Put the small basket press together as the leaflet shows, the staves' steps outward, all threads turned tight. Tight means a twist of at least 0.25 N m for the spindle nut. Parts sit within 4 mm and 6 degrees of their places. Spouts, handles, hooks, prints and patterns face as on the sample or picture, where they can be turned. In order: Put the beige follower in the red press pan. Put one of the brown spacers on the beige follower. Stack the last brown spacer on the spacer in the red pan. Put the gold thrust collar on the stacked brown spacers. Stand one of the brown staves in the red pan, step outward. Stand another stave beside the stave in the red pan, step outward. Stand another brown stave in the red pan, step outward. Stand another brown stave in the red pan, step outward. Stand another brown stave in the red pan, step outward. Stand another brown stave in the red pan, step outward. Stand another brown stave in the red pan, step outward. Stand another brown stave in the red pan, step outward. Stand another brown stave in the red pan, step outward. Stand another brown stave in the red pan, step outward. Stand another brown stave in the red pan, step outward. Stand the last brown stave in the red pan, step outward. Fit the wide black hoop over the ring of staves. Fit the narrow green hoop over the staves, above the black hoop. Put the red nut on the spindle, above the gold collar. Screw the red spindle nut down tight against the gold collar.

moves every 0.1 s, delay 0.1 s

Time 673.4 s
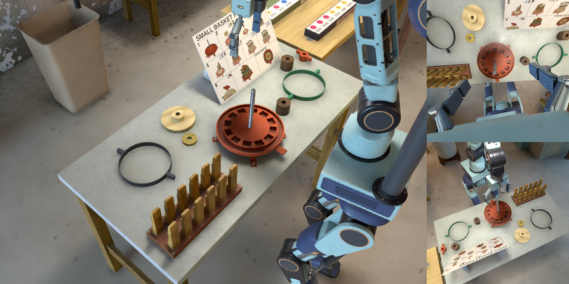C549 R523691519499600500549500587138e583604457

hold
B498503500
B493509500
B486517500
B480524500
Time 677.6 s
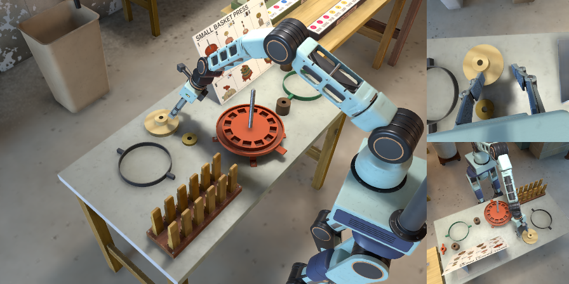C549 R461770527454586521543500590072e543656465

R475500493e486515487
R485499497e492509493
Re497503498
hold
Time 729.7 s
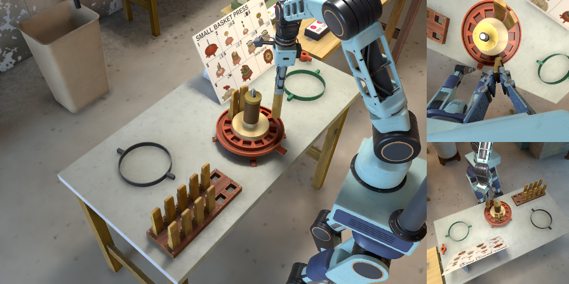C549 R548727513501600500504500600011e565616438

R460505539501513501500e469531525
R473508527501509501500e479523519
R485509515501505501500
R493506506
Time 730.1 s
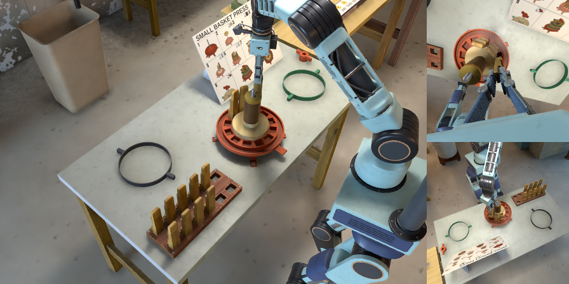C549 R535730525500600500517500598011e555627447

hold
hold
hold
R500504499
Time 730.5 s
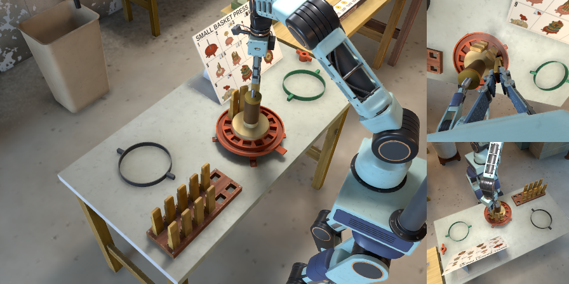C549 R534731526500600500518500598011e555627447

R500509499500501501500
R500513500501501501500
R500515500
R499514499
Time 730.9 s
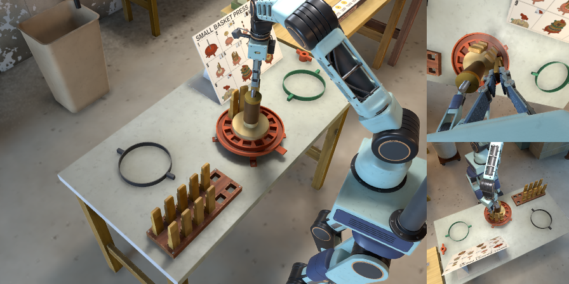C549 R534736526499600501519499598011e554628448

R500513500
R500514500
R500515500
R500509500
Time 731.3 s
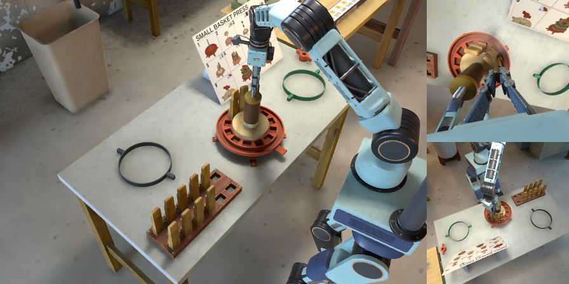C549 R534742526499600501519499598011e552630450

hold
hold
R500500500500500500519
hold
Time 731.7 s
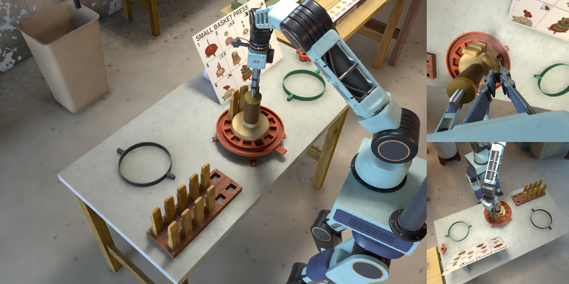C549 R534743526499600501519499598012e552631450

hold
hold
hold
R500496500
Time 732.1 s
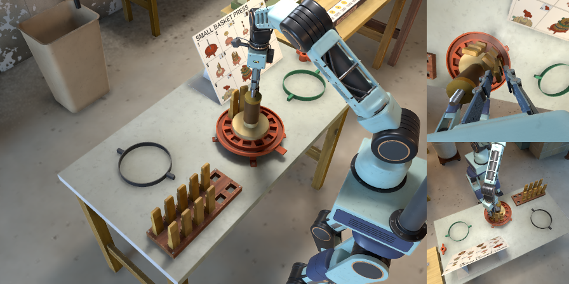C549 R534743526499600501519499598030e552631450

R500491500
R500484500
R499478499500499500500e504492492
R496469496500494500500e507489489
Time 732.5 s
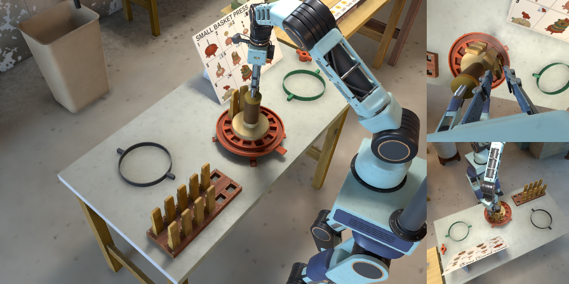C549 R534737526499600501518499598030e554628448

R491463493500488500500e511486487
R484469487500486500500e508488487
R476482481500486500500
R467496470500486500500
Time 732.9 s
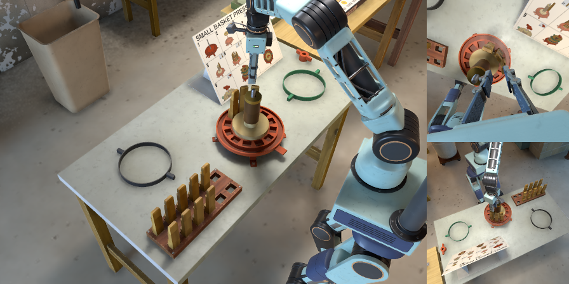C549 R528724520498600501499499600030e557623442

R462507461500486499500
R464513454500486499500e493499476
R468514450499485500500e496498475
R473514447499483500500e500496475
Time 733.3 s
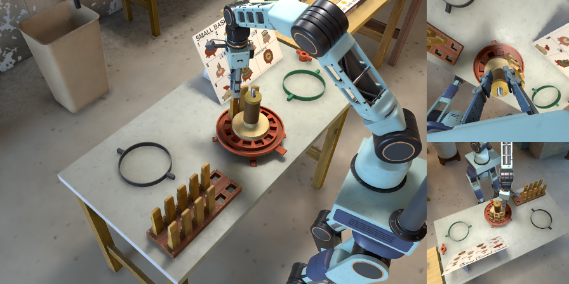C549 R512728500499600501477499597030e555622432

R476514446500481500500e502495476
R477514445500481500500e502496476
R478513444499483500500e502497477
R479514444499483500500e501499478
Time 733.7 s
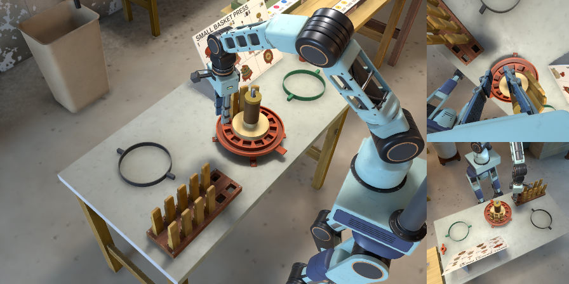C549 R503734476499600501452499587030e556620421

R479516444500481500500e499501479
R479517445500480500500e497503481
R481518449499482500500e495506483
R485520459499487500500
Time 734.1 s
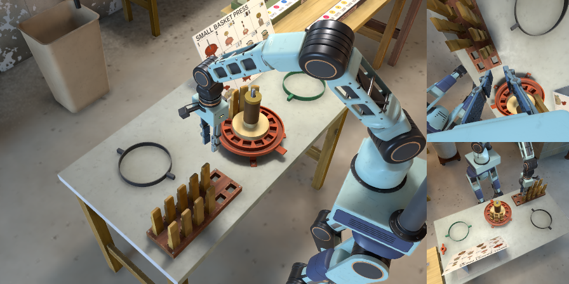C549 R494742452499600501429499570030e555622412

R490521472500492500500
R495522486
R498521496
R500518501
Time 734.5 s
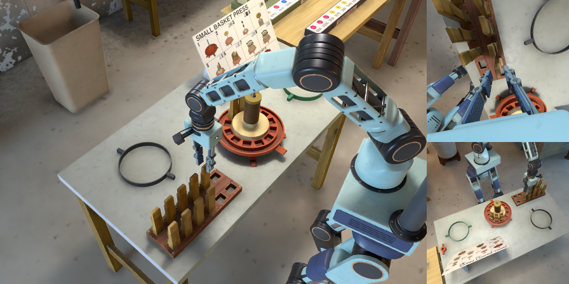C549 R491751444500600501424499565030e551626410

R500512501
R501506500
hold
R500500501
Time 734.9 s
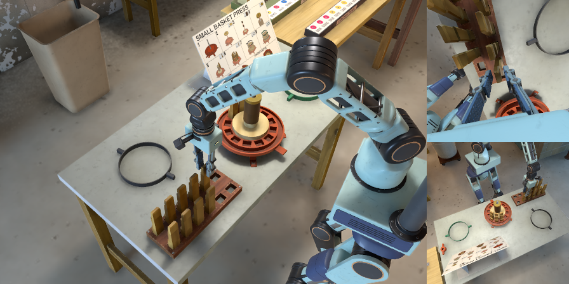C549 R492754444499600501424499565030e550627410

hold
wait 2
R500500500500500500470
hold
hold
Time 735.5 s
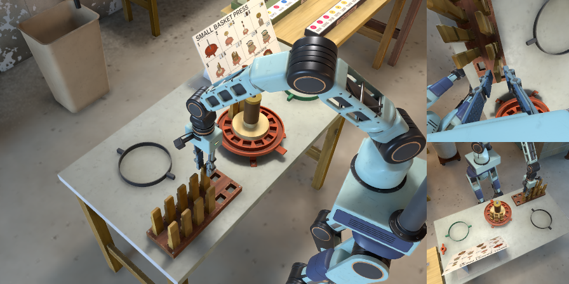C549 R491755444499600500424499565023e549627410

hold
hold
hold
R500497500
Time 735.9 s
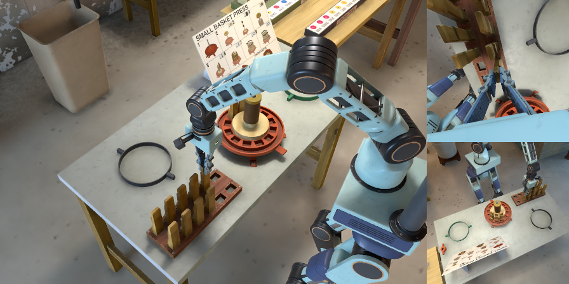C549 R491755444499600500424499565011e549627410

R500491500
R500484500
R500479500
R505476503500502500500e512488497
